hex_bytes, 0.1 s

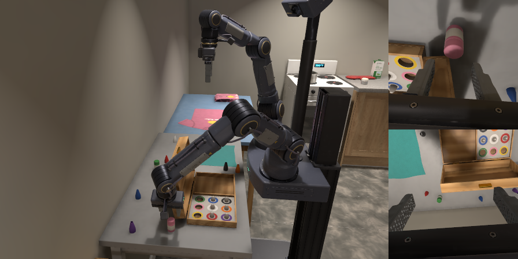R 62 254 1199, 0 100 0, -10 0 -99, 110. L -86 703 883, 4 91 41, -99 0 11, 50. Base. Camera 783, 0 38 92, 100 0 0

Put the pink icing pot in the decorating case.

8057FD7FE80080080000080880380C80D7F180D8BD800800800
